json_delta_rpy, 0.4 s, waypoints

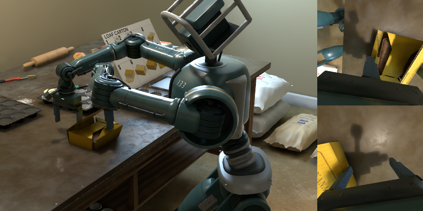R 560 -251 43, 2 0 -100, 86 -51 1, 104. L 379 -142 81, -8 3 -100, 85 -51 -8, 0. Base. Camera 142 1537 851, 3 -93 -38, -100 -4 0

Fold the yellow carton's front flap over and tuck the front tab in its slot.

{"right": {"position": {"x": -0.1, "y": 2.0, "z": -8.0}, "rotation": {"roll": 0.0, "pitch": -0.1, "yaw": -0.4}}, "left": {"position": {"x": 4.1, "y": -1.9, "z": 0.0}}, "base": {"forward": -0.1, "left": -0.3, "turn_left": 0.0}}
